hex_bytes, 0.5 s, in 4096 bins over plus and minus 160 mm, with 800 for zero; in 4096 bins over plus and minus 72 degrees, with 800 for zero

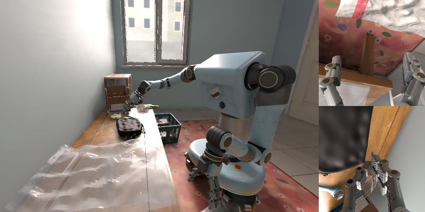R -248 324 1002, -64 75 -13, -63 -62 -46, 2. L 161 465 422, -23 97 -12, 45 0 -89, 104. Camera 850, 0 28 96, 100 -1 0

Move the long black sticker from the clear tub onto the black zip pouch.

A977458747C28E6B74FFF800802800800800800000
